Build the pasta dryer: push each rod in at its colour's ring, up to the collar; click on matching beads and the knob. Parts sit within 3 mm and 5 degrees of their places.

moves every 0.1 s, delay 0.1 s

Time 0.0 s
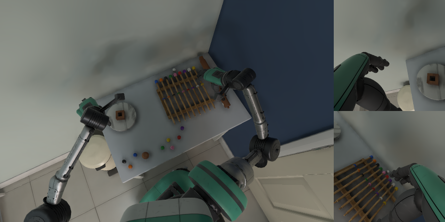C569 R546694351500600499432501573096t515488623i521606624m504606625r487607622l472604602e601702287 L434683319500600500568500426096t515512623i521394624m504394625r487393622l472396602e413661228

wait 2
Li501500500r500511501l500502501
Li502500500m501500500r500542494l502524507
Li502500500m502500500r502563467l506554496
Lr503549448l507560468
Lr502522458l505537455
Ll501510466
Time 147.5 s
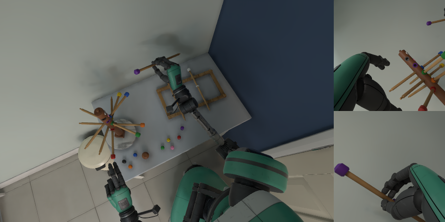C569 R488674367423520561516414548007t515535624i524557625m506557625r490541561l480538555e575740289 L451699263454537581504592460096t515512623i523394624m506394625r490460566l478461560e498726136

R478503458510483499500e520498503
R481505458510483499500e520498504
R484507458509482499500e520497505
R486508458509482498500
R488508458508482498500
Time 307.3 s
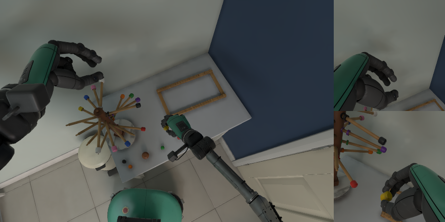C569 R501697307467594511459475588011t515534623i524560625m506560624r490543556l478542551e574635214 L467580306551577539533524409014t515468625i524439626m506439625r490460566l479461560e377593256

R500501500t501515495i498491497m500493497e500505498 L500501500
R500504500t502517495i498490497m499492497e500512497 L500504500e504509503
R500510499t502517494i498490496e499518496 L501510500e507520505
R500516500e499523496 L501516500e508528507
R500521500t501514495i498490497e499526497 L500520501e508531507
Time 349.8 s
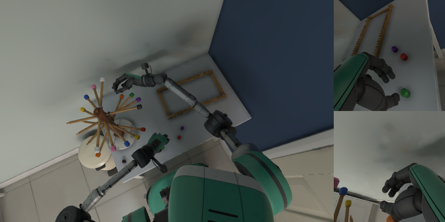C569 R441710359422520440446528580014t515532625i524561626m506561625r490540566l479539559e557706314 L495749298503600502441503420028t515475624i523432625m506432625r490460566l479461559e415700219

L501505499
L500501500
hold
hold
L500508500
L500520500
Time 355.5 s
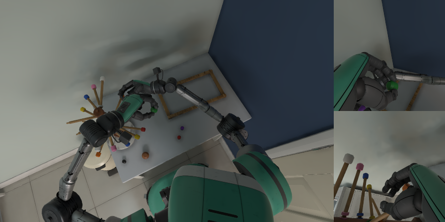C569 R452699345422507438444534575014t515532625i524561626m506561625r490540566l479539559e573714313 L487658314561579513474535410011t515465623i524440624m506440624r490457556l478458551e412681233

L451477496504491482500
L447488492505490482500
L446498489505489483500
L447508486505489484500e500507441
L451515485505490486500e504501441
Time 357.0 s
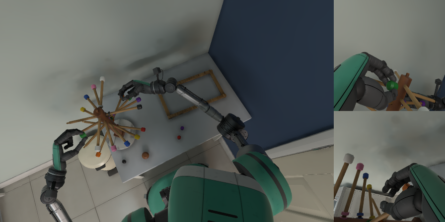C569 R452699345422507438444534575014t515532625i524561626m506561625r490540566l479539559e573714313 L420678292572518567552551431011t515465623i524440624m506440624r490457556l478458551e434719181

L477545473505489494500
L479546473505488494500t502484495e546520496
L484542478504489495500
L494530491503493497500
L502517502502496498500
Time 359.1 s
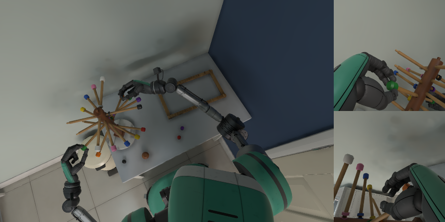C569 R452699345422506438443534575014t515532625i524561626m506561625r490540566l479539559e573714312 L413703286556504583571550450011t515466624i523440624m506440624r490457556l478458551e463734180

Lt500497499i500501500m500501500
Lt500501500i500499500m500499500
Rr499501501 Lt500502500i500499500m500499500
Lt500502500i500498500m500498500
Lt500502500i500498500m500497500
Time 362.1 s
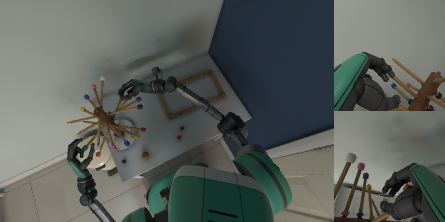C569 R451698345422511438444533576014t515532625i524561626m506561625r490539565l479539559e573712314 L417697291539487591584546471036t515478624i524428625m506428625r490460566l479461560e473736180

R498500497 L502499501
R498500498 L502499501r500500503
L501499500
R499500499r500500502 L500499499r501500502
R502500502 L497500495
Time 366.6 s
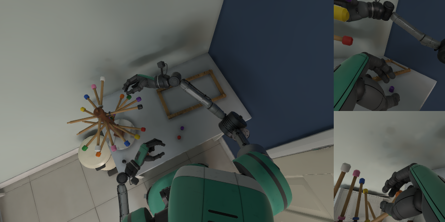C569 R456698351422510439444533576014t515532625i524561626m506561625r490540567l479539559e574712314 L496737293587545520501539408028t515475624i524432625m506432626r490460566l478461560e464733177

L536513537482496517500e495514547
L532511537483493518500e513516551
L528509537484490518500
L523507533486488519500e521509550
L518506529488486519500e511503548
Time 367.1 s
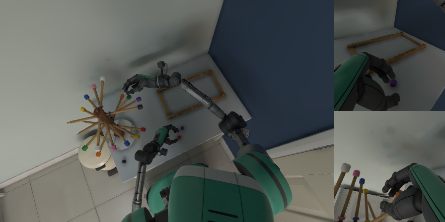C569 R456698351422509439444533576014t515532625i524561626m506561625r490540567l479539559e574712314 L513744312568573509504509400028t515475624i524432625m506432626r490460566l478461560e463739201

L513504523490485519500e502498545
L509502519491484519500e498494544
L506501514493483519500e497492542
L505502510495483518500e497490538
L505508506497488513500e496491527
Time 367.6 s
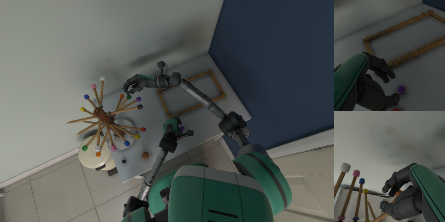C569 R456698351422509439444533576014t515532625i524561626m506561625r490540567l479539559e574712314 L517747321540591509527498404028t515475624i524432625m506432626r490460566l478461560e466738225

L505513504499493507500e499495513
L503511502500497503500
hold
hold
hold
L503512501
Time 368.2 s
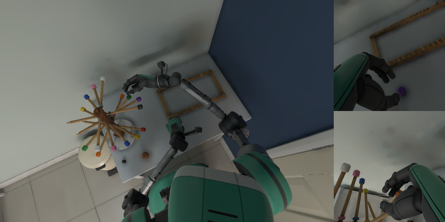C569 R456698351422509439444534576014t515532625i524561626m506561625r490540567l479539559e574712314 L519751324526596511540500408028t515475624i524432625m506432626r490460566l478461560e465736232

L505524502
L507528502
L506523502
L504514501
hold
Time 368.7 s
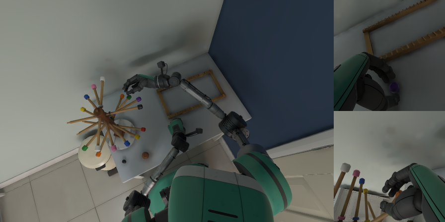C569 R456698351422509439444534576014t515532625i524561626m506561625r490540567l479539559e574712314 L521760324526596511539500408028t515475624i524432625m506432626r490460566l478461560e467737230

hold
Lt500497500i500502500m500503500
Lt500495500i500504500m500505500
L500500500t500495500i500504500
Lt500496500i500505500m500505500
Lt500496500i500505500
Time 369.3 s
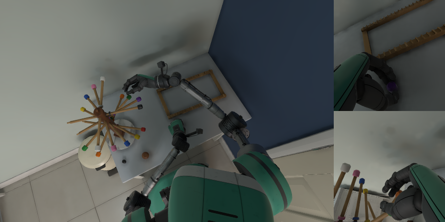C569 R456698351422509439444534576014t515532625i524561626m506561625r490540567l479539559e574712314 L522762325526596511540500408020t515471624i524435625m506436625r490460566l478461560e467737230

Lt500495498i499502499m500502499r500500499
Lt502483495i498507498m500508497r500500497l501500498
Lt503474489i498512495m499513494
Lt502478491i498511496m499512494r500500497l501499497
Lt501481493m500511495r500500497
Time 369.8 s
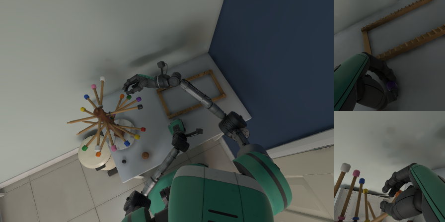C569 R456698351422509439444534576014t515532625i524561626m506561625r490540567l479539559e574712314 L522762325526596511540500408012t516465623i523439625m506439625r490460564l479461558e467737230

Lt501484494i498510497r500500497l501499498
Lr500500497l500500498
Lt500485495i499509497m499510496l500500498
Lt499486495i499508497m499509496r500499497l500500498
Lt499488496i499507498m500508497l500499498
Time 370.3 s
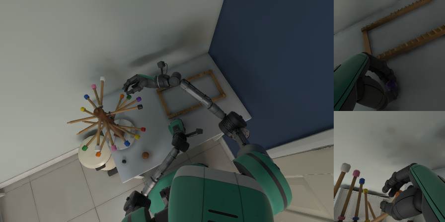C569 R456698351422509439444534576014t515532625i524561626m506561625r490540567l479539559e574712314 L522762325526596511540500408011t516465623i524439625m506439625r490460560l479460554e467737230

Li499506498r500499498l500499498
L500499500t500488496r500499498l500499498
L500496500t500489497
L500492500i498505498r500499499
L500484500m499507497r500498499
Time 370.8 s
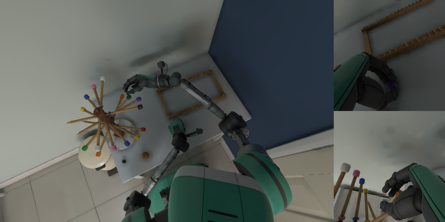C569 R456698351422509439444534576014t515532625i524561626m506561625r490540567l479539559e574712314 L522762325526596511540500408012t515466624i524440625m506439625r490458557l478459551e467737230

L500479500i499504499
L500484500t500489497
L500493500499501500500
Lt499490497
L500500500500500500500
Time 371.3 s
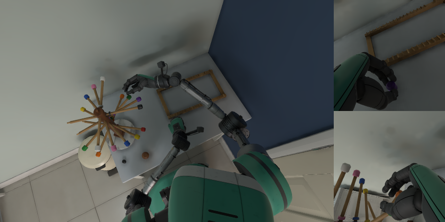C569 R457698351422509439444533576014t515532625i524561626m506561625r490540567l479539559e574712314 L522755325526596511539500408012t515466624i524439625m505439625r490457556l478458551e468736232

Lt499491497m501506497
Li499504499
R502497500500502500500 L499496499500501499500t499492498m500506498
R513483498499510499500 L492479494501505497500e486498499
R525470492498518498500 L483460489502509495500e469492501
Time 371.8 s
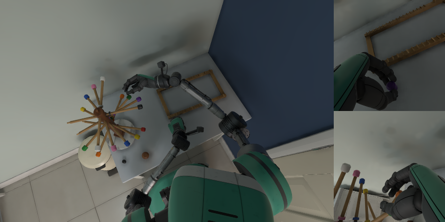C569 R457698351421509439445534577014t515532625i524561626m506561625r490540567l479539559e575712314 L521754325527596510539499408012t515467624i524440625m506439625r490457556l478458551e467736232

R531476480498522501500 L478451486502510493500t500491497e460487502
R526491471499521504500 L477450486502511492500e466487500
R509499473500513504500 L476450486502510492500t501490497m500506497e474490498
R493499482500505502500 L474450487502510492500
R486500490 L473451489502509492500t501489497m500507497
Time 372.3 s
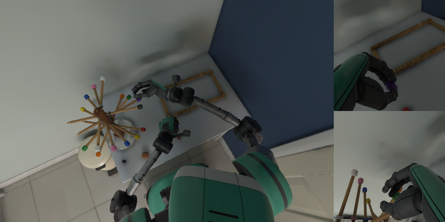C569 R468690343405507469473534590014t515532625i524561626m506561625r490540567l479539559e591717309 L511731318540591509522500403012t514467624i524440625m506439625r490457556l478458551e452731232

R487501493 L472452489502508491500t501488496i499505498
R489499493 L472452489502507491500
R490499493 L471452489503506491500
R494499496 L469453490504505490500t501487495m500508496
L468455490504504490500t501485495i499506498m500509496
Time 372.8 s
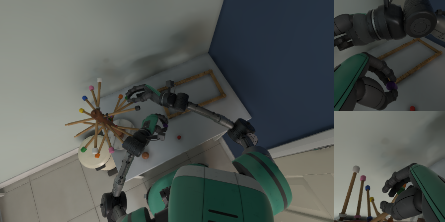C569 R462689339405507469473535590014t515532625i524561626m506561625r490540566l479539559e585719308 L499707313553584506510502400012t515466624i524440625m506439625r490457556l478458551e443726232

L467456491504503490500i499507498
L466457492504502489500t501482494i499508497m499510495
R500500499 L464459492505501488500m499511495
L462460492506500488500e495494505
L459463492506499488500t501483494e496495505
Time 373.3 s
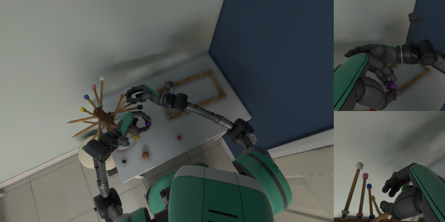C569 R461690339405507469473535590014t515532625i524561626m506561625r490540566l479539559e584719308 L480681307570570510505509401011t515466623i524440624m505439625r490457556l478458551e438722234

L457465492507499488500e496495504
L455469492508497487500e497496502
L453472492509496486500
L451478492510495486500t501484495i498507498m500510496
L448483492511494486500
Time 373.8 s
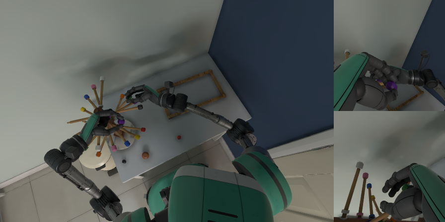C569 R461690338405507469473535590014t515532625i524561626m506561625r490540566l479539559e584719308 L457663304584550522513521403011t515466623i524440624m505439625r490457556l478458551e436720235

L446492492512493485500
L446501491513493485500t501486495i499507498
L447511491514493486500t500487496i499506498m500509496e517514498
L449519490514493486500t500489496i499505498m500508496e519514499
L453528490513494487500t500490497e519513498
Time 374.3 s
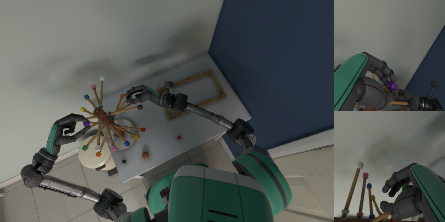C569 R461690338405507469473535590014t515532625i524561626m506561625r490540566l479539559e584719308 L428659300589519540531537412011t515466624i524440625m505439625r490457556l478458551e440724233

L457535489512495488500t500490497i499504499m500507497e516511496
L462540489511496489500t500488497i499505499m500508497e510510487
L465544488510497490500t500487495i499505498e506508487
L468546488509499492500t500487496
L474545489508500493500t500489497m500507497
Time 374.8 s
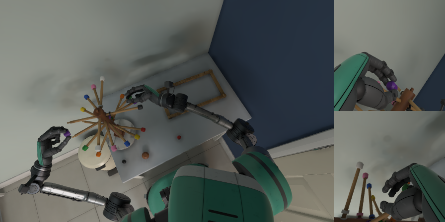C569 R461690338405507469473535590014t515532625i524561626m506561625r490540566l479539559e584719308 L406677294587490549548545425012t515466624i524440625m505440625r490457556l478458551e447730229

L488534497506500494500t500489496m500508496e503504495
L502521504t501487496m500509496e506506491
L506509504501500499500t500489497i499504499m500507497e504504493
L504502501t500491497i499503499
L501500500
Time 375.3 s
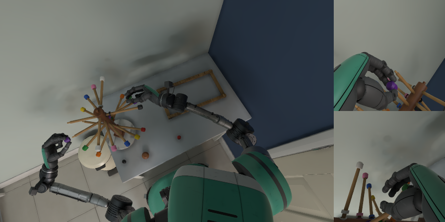C569 R461690338405507469473535590014t515532625i524561626m506561625r490540566l479539559e584719308 L400692293585478548552548429012t515466624i524440624m505440625r490457556l478458551e449732226

hold
Lt500490497i499504499
Lt500489497i499505499
R500499500 L502499501499499501500t500488496m500508496
R500498500 L504499502498498503500
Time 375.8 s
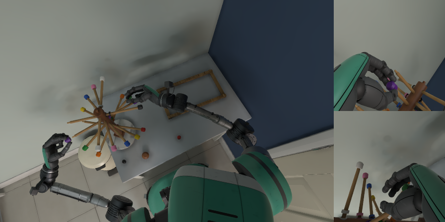C569 R461690338405507469473535590014t515532625i524561626m506561625r490540566l479539559e584719308 L400692293585478548552548429012t515466624i523440625m505440625r490457556l478458551e449732226

L506499503498497504500t500489497
L507500503e503503494
L507500504e502503493
L507500505t500490497i499504499m501507497e502503493
L506500504i499503499m501506497e502502495
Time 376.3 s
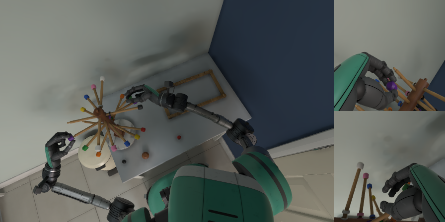C569 R461689339405507469473535590014t515532625i524561626m506561625r490540566l479539559e584719308 L403692295584483551552549430012t515467624i523440625m505440625r490457556l478458551e450733224

Lt500491497
hold
L501500500t500492498i500503499m499506498
Lt500490497
Lt500489497i499504499m500507497
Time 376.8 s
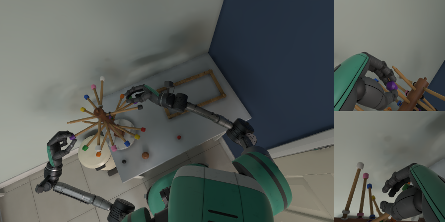C569 R461689339405507469473535590014t515532625i524561626m506561625r490540566l479539559e584719308 L405692296584482551553548430012t515467624i524440625m506440625r490457556l478458551e451734223

Lm500507497
Lt500495498i500502499m500504498
Lt500501500i501500500m499500500
Lt500501500i500499500m500499500
Lt500501500i500498500m500498500
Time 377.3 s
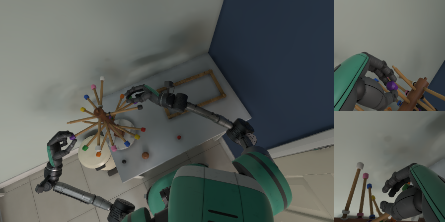C569 R461689339405507469473535590014t515532625i524561626m506561625r490540566l479539559e584719308 L405692296584482551553548430014t515468624i524439625m506439625r490457556l478458551e451734223

Lt500502500i500497500m500497500
Rr500501499 Lt500503500i500497500m500497500
Lt500509500i500492500m500491500r500502504l501502502
Rr499500500 Li500492500r500501503l501503503
Rr500500501 Lr500502507l500502505
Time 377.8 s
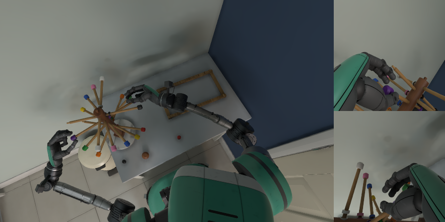C569 R460689338405507469473535590014t515532625i524561626m506561625r490541566l479539559e584719308 L405692296584482551553548430027t514474624i524432625m506432625r490458558l478460552e451734223

Lt501503500r500500504l500500504
Lr500500504l501500503
Lr500500502l501500502
R500498500501500499500 L503497501500496500500r500500502l500500502
R501496500502500498500 L508491502499489501500l500500502e514509486
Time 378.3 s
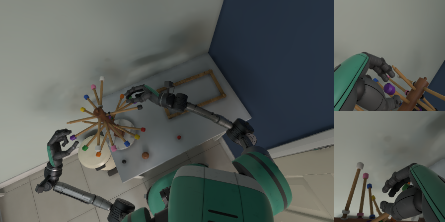C569 R460689339405507469473535590014t515532625i524561626m506561625r490541566l479539559e584719308 L405692296584482552553548430035t515478624i524428625m506428625r490459564l479461558e451734223

R502495500502500497500 L512487502499484501500r500501501e520512476
L513486502499482501500e522511474
R499499499 L512489502500485501500r500501501e518508479
R496501498 L510495504e510504486
R494500496 L507499505500498500500e503501491
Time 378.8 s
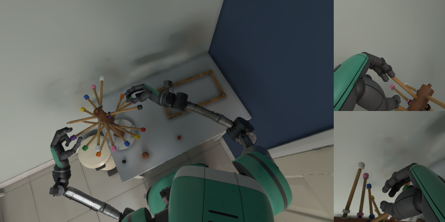C569 R461688338405510469474533591014t515532625i524561626m506561625r490541566l479539559e584718309 L410686298568485572568549446035t515479624i524428625m506428625r490460565l479461559e460738213

R493500495 L507500506e501500493
R492500493r500499502 L510501507e501501494
R490501491r500499502 L512501508r499500503e502501495
R489501490r500499505 L512501509r499501505e503501497
Rr500498506 Lr500502507e504501500
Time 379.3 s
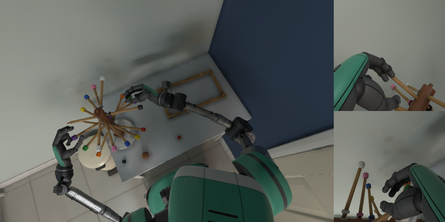C569 R459688338405512470475533591014t515532625i524561626m506561625r490541561l479539559e583718310 L411686299566486574569549447035t515479624i524428625m506428625r490458561l479461559e459739208

R492500492 L510501506
R495500494r500498507 L507501504r500502508
R497499495r500498508 L504500502r500501508
R497499496 L501500501r500501508
R497499497r499499507 L500500500
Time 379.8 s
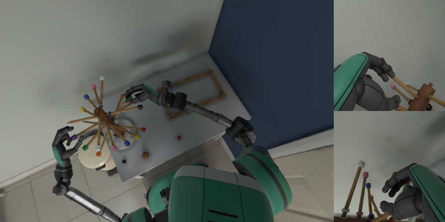C569 R460688338406512469474533591014t515532625i524561626m506561625r490539564l479539559e583717310 L410687299567487573569549446035t515479624i524428625m506428625r490460564l479461559e458738207

R498499498r499500507 L501499500r500500506
Rr499501506 L502499501
R499499498r500501505 L502499501
L502500501r500500503
R499499499e501499501 L501500501
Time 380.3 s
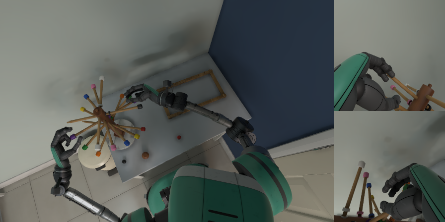C569 R461688338406511469474533591014t515532625i524561626m506561625r490539569l479539559e583718310 L409686298567486573569549446035t515479624i524428625m506428625r490460568l479461559e458738207

R501499500r500500502 L498500499r500500502
R505500502 L494500496r500501501
R511500507 L486500490
R518500512r500500499 L476499484r500500499
R517499511r500500498 L477499485r500500498
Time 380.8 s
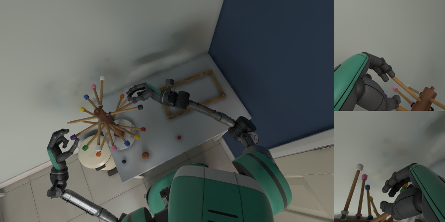C569 R464688340405510469474533591014t515532625i524561626m506561625r490539571l479539559e586717310 L405687295568485572569548446035t515479624i524428625m506428625r490461570l479461559e456738207

R510499506 L488500492
Rr500500498 Lr500500498
Rr500500498
hold
Rr500500498 Lr500499499
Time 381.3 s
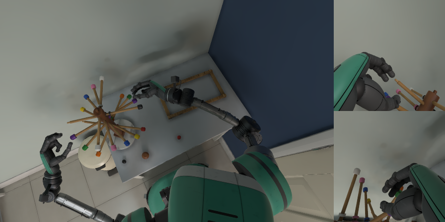C569 R467688343405510469474533591014t515532625i524561626m506561625r490539568l479539559e590716310 L400687292568485572569549446035t515479624i524428625m506428625r490461567l479461559e453736207

Rr500501499
R500500500r500501499
hold
hold
hold
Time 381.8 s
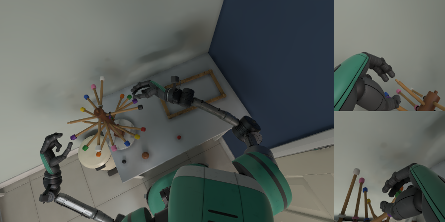C569 R467688343405510469474533591014t515532625i524561626m506561625r490540567l479539559e590716310 L401687292568485572569548446035t515479624i524428625m506428625r490460566l479461559e453736207

hold
hold
hold
hold
hold
L508506482491504503500t500496500i500503500m500503500
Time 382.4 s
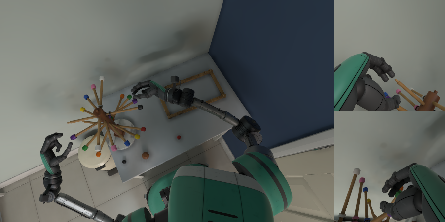C569 R467688343405510469474533591014t515532625i524561626m506561625r490540567l479539559e590716310 L401687292568485572569548446035t515479624i524428625m506428625r490460566l479461559e453736207

L515513465482508506500t500490499i499504500m500504499r500500499l500500499
L517519457479510508500t500500501i500501500m500501500l500500501
L516524459481512509500t500496500i499502500m500502500l501500500
L513531464483513511500t501483495i499510498m500509498r500499498l500499498
L511536469485513512500t500496499i500501500m500501500r500499500l500499500
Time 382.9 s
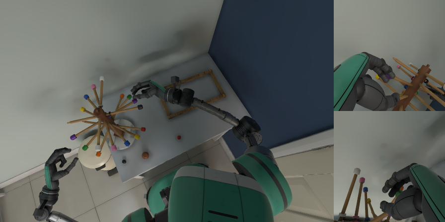C569 R467688342405510469474533591014t515532625i524561626m506561625r490540567l479539559e590716310 L407695276577510563556538426028t515474624i524431625m506431625r490460566l479461560e450733190

L509541474487512513500t500506501m500498501r500500501l500500501
L508544479489511514500
L508546486491511517500e496492487
L509547493492510519500
L513546501492508520500
